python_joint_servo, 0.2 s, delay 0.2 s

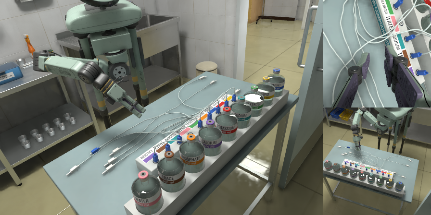R joints 91 110 -75 127 -46 51 -72, 635 10 141, 32 59 -74, 89 8 45, 26. Torso joints 584. Base. Camera 1464 -99 666, -82 21 -53, 31 94 -12
arm.servo_j([1.585, 1.914, -1.313, 2.218, -0.798, 0.890, -1.256])
arm.gripper.move(0.026)
torso.move(0.584)
base.move(0.000, 0.000, 0.000)

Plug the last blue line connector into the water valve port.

arm.servo_j([1.555, 1.896, -1.289, 2.111, -0.946, 1.222, -1.319])
